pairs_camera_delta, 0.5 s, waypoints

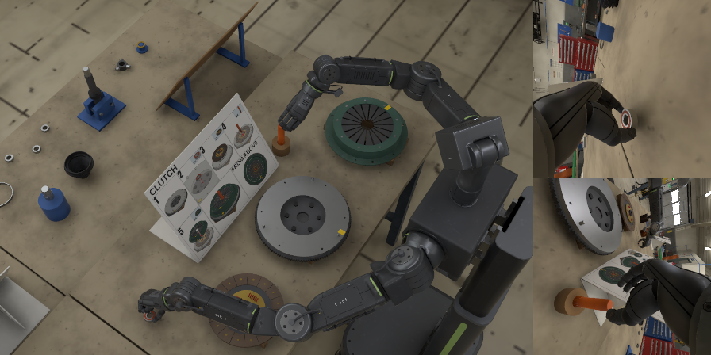R 73 -173 1980, -44 32 84, -35 80 -49, 40, tips 13 13 104, 18 66 105, 3 65 105, -10 66 102, -23 68 91. L -326 383 1805, -31 79 53, 76 54 -36, 17, tips 13 -19 104, 12 -60 105, 5 -37 54, -8 -34 49, -18 -33 44. Base. Camera 1752, -2 -53 -85

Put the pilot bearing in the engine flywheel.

R: position x=+0 y=+0 z=+0 grip=+1 thumb thumb_x=+0 thumb_y=+0 thumb_z=+0 index index_x=+0 index_y=+0 index_z=+0 middle middle_x=+0 middle_y=+0 middle_z=+0 ring ring_x=+0 ring_y=+0 ring_z=+0 little little_x=+0 little_y=+0 little_z=+0 | L: position x=+91 y=-69 z=-2 rotation rx=+0.2 ry=+8.7 rz=+13.8 grip=-15 thumb thumb_x=+2 thumb_y=-22 thumb_z=-7 index index_x=+4 index_y=+22 index_z=-7 middle middle_x=+0 middle_y=+0 middle_z=+0 ring ring_x=+0 ring_y=-1 ring_z=-1 little little_x=+0 little_y=-1 little_z=-1 | base forward=+0 left=+0 turn_left=+0.0
